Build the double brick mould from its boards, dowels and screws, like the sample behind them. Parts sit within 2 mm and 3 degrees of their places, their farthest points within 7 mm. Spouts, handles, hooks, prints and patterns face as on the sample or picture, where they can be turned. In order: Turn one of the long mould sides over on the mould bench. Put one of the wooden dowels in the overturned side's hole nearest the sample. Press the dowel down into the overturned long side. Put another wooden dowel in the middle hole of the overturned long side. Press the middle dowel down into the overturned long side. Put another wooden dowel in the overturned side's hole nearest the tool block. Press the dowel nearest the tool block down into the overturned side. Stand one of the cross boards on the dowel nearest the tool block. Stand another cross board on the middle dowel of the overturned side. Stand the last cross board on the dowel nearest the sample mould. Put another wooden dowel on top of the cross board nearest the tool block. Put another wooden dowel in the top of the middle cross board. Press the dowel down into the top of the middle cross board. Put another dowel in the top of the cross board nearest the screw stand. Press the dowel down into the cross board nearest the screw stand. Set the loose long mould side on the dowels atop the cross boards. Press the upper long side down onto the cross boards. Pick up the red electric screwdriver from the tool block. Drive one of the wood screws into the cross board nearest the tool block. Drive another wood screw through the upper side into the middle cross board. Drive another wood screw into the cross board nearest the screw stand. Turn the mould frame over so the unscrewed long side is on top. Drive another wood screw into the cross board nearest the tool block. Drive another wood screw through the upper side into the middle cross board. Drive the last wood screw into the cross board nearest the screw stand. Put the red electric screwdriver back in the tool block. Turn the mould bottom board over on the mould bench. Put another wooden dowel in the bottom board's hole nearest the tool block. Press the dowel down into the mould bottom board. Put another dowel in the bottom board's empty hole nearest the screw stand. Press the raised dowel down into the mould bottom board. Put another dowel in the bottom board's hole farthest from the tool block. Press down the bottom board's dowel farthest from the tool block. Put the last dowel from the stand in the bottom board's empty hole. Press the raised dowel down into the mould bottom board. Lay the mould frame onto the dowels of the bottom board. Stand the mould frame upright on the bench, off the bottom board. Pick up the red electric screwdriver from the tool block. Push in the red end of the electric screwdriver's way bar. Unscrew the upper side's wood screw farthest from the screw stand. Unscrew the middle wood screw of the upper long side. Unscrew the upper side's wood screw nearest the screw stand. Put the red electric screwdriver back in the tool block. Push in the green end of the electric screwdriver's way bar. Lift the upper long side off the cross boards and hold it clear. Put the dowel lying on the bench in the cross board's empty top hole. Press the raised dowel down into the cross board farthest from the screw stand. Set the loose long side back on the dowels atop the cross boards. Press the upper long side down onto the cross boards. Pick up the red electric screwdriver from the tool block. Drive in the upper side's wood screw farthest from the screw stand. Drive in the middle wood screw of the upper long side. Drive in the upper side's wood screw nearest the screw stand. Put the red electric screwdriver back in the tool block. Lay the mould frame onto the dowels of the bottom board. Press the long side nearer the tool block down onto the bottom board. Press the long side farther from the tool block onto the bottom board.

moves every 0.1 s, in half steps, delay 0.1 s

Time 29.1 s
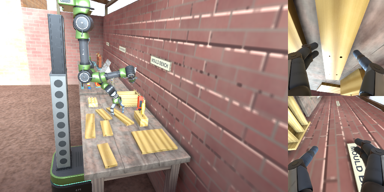C519 R484588657512499599500400499094t500444646i512555647m488555647e392585596 L451680650512597480581502559090t500554645i512447647m488447647e366584693

hold
hold
hold
hold
